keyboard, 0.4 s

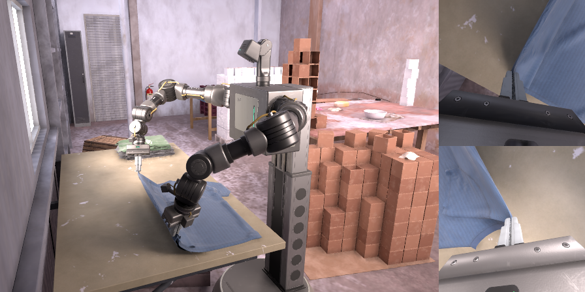R -403 572 1604, 4 88 -47, -100 0 -9, 2. L -147 572 999, -31 88 35, 75 0 66, 3. Base. Camera 1467, 0 27 96, 100 0 0

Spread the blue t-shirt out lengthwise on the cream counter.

R> x2 L> x3 B 17 0 0.0
